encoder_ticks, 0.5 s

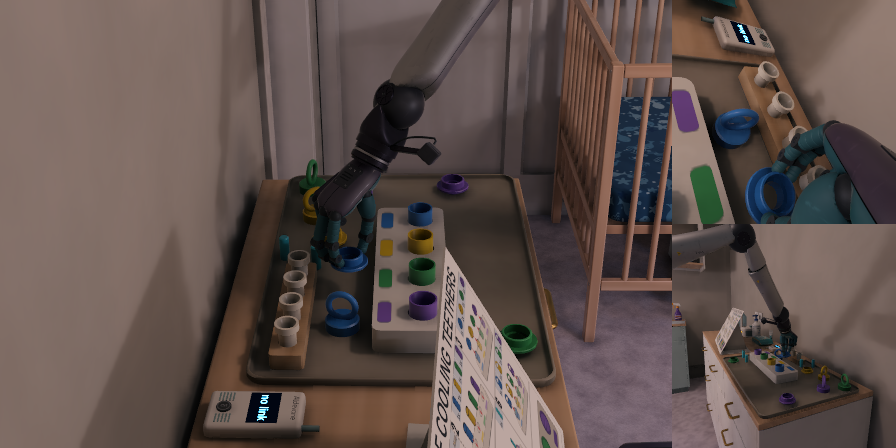R joints 14 72 22 75 40 10 -87, 676 79 75, 1 0 -100, 80 60 1, 35, tips 14 19 124, 24 69 125, 6 70 125, -10 41 58, -21 40 53. Torso joints 892. Base. Camera 665 1368 839, 2 -87 -48, -100 0 -4
2208,2868,2297,2903,2504,2163,1057,35,14,19,124,24,69,125,6,70,125,-10,41,58,-21,40,53,892,0,0,2048

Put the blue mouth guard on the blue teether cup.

2414,2747,2413,3153,2514,1998,1072,20,17,41,119,22,56,122,6,61,122,-11,43,56,-22,42,51,892,0,0,2048
